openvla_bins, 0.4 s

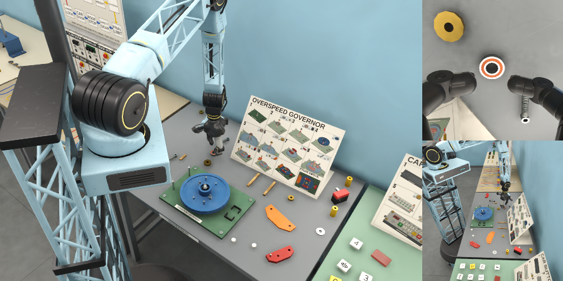R 13 32 1653, 0 75 66, -38 -61 70, 34, tips 0 -30 158, 30 125 157, 0 27 160, -30 124 158. Base. Camera 1151, 0 -75 -66

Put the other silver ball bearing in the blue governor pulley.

127 142 140 128 128 126 57 128 128 128 128 128 128 128 128 128 128 128 128 128 128 128
